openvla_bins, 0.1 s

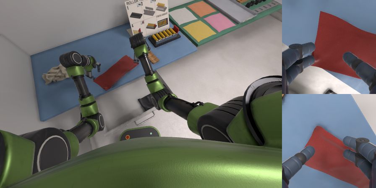R -30 -278 810, -8 34 94, -10 93 -35, 44, tips 0 -31 146, 12 30 147, -12 30 147. L -321 -144 750, -5 36 93, 46 -82 34, 43, tips 0 31 145, 12 -30 147, -12 -30 147. Base. Head -9 66. Camera 1544, 0 -41 -91

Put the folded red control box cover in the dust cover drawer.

121 134 129 126 132 133 88 128 128 128 128 128 128 128 128 128 132 123 134 127 130 133 88 128 128 128 128 128 128 128 128 128 128 128 128 128 128
